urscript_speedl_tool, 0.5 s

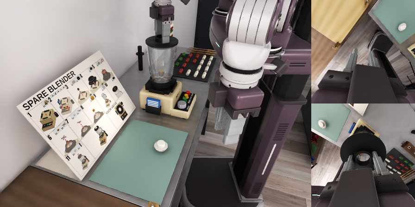R 23 308 871, -1 100 -1, -42 1 91, 52. L 144 322 347, 0 100 1, -18 -1 98, 32. Base. Camera 632, 0 58 81, 100 1 0

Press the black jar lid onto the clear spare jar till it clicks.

speedl(in_tool([-0.004, 0.000, 0.031, 0.00, 0.00, 0.00]), a=5) # right
rq_move(141) # right
speedl(in_tool([-0.003, 0.000, -0.001, 0.00, 0.00, 0.00]), a=5) # left
rq_move(167) # left
set_base([0.000, 0.000, 0.000])
